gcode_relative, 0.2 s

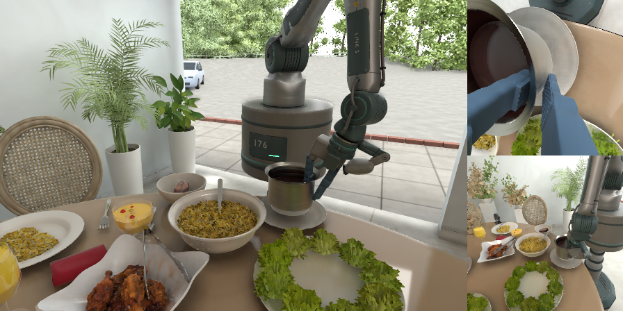R 350 236 89, 0 -36 -93, 0 93 -36, 12. Camera 1035 422 438, -79 -51 -34, -54 84 -1

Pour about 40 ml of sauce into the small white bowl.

G91 G1 X0.1 Y0.0 Z0.3 A-0.4 B-0.1 C0.0 S7.7
